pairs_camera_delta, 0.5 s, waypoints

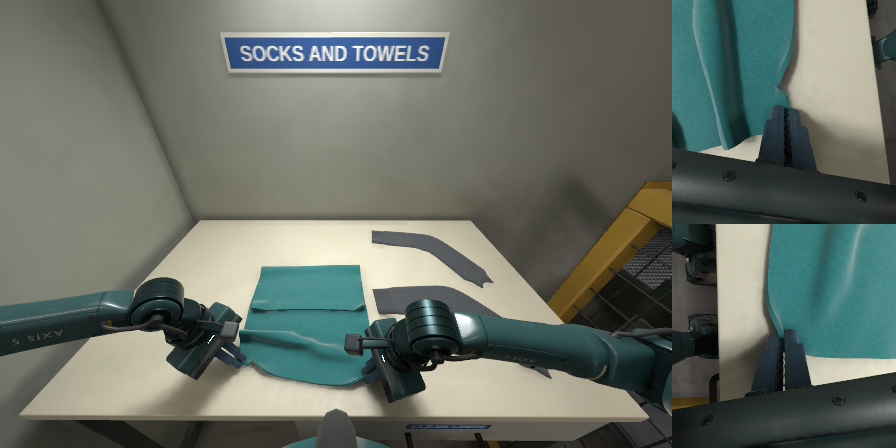R 65 293 437, -31 72 62, -26 -69 68, 4. L -202 278 460, 32 75 58, -43 66 -62, 3. Base. Head 0 34. Camera 1323, 0 -83 -56

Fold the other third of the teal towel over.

R: position x=+1 y=-16 z=-12 rotation rx=-5.6 ry=-0.7 rz=-1.6 grip=+1 | L: position x=-1 y=-9 z=-20 rotation rx=-5.3 ry=-3.0 rz=-1.0 grip=+2 | base forward=-1 left=+0 turn_left=+0.0 | head pan=-0.1 tilt=+0.1
